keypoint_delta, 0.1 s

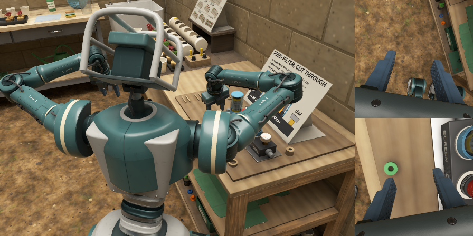R 141 704 1109, 8 96 27, 90 -19 40, 53. L -309 599 1111, 7 94 33, 98 0 -21, 51. Base. Camera 834, -2 55 83, 100 4 0

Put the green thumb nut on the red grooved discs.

R489519517497500443473514484 L500500500 B500500500
